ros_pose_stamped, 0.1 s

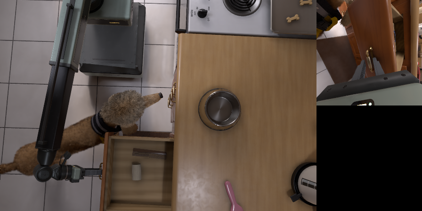R 915 111 775, 6 79 -61, 0 62 79, 27. Camera 690 382 1925, -10 0 -100, -5 100 1
pose: {position: {x: 0.9148, y: 0.1109, z: 0.7749}, orientation: {x: 0.012, y: 0.898, z: 0.438, w: 0.028}}
gripper: {position: 0.0270}

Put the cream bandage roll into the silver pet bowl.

pose: {position: {x: 0.9137, y: 0.1024, z: 0.7814}, orientation: {x: 0.015, y: 0.891, z: 0.452, w: 0.031}}
